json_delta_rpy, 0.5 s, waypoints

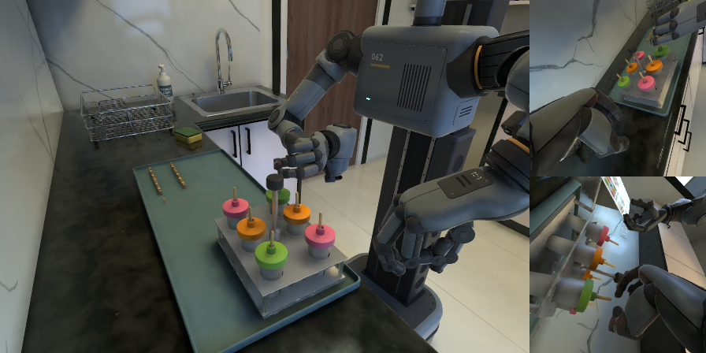R 540 38 160, 94 -32 -8, 33 88 34, 6, tips 17 30 107, 25 62 109, 6 44 69, -13 41 61. L 546 338 158, 0 -1 -100, -75 66 0, 30, tips 16 -23 124, 26 -70 124, 6 -70 124, -13 -40 66. Base. Camera 851 462 428, -49 -73 -48, -82 57 -2

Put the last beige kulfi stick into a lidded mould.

{"right": {"position": {"x": 3.6, "y": -97.1, "z": 74.0}, "grip": 0.25, "thumb": {"thumb_x": 0.1, "thumb_y": -11.8, "thumb_z": 0.0}, "index": {"index_x": 0.8, "index_y": 12.7, "index_z": 0.0}, "middle": {"middle_x": 0.0, "middle_y": 0.0, "middle_z": 5.4}, "ring": {"ring_x": 0.1, "ring_y": -0.8, "ring_z": 5.5}}, "left": {"position": {"x": 0.0, "y": -0.1, "z": -0.6}, "rotation": {"roll": 0.0, "pitch": 0.0, "yaw": -0.1}, "grip": 0.32, "thumb": {"thumb_x": 0.1, "thumb_y": 0.8, "thumb_z": -0.3}, "index": {"index_x": -0.2, "index_y": 0.3, "index_z": -0.4}, "middle": {"middle_x": 0.0, "middle_y": -0.1, "middle_z": 0.0}, "ring": {"ring_x": -0.1, "ring_y": -0.4, "ring_z": -0.3}}, "base": {"forward": 0.0, "left": -0.1, "turn_left": 0.0}}
